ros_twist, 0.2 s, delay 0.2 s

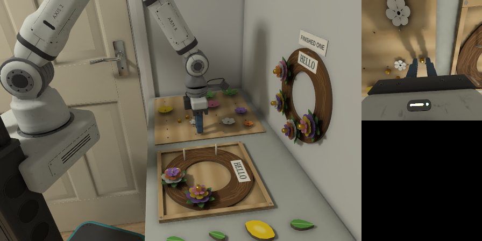R 273 -426 23, 0 -1 -100, -91 -42 0, 22. Base. Camera -473 -663 499, 81 33 -50, 33 -94 -8

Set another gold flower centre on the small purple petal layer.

twist: {linear: {x: -0.001, y: 0.004, z: -0.004}, angular: {x: 0.00, y: 0.00, z: 0.00}}
gripper: {position: 0.000}
cmd_vel: {linear: {x: 0.000, y: 0.000}, angular: {z: 0.00}}
